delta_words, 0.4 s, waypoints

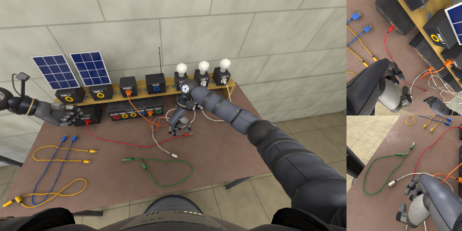R 45 562 317, 39 84 -38, -92 35 -17, 12, tips 17 28 106, 18 65 108, 7 44 74, -10 40 66, -21 39 60. L -368 425 342, 95 26 16, 28 -94 -19, 7, tips 18 -32 106, 18 -63 108, 6 -44 74, -10 -40 66, -22 -39 59. Base. Head 0 53. Camera 656, 0 80 61, 100 0 0

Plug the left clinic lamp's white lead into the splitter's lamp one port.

R left 33 down 21 near 27 tipnear 3 ccw 24 tipleft 9t500500500i500500500m500500499r500500500l500500500 L right 0 open 1t500500500i500500500m500501500r500500500l500500500
